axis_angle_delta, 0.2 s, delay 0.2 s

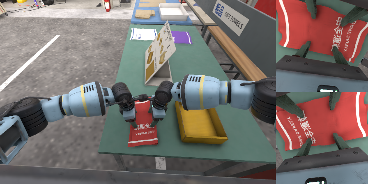R 480 -51 816, -2 19 -98, 99 11 0, 74. L 472 36 816, 3 -24 -97, -99 -10 0, 74. Base. Camera 142 4 1396, 67 3 -75, 5 -100 0

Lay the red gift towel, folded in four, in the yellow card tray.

right position: 0.0 -0.1 -0.3; rotation: 0.05 -0.15 -0.99 0.5; gripper: 6.0
left position: 0.0 0.0 -0.3; gripper: 6.7
base: 0.0 0.0 0.0
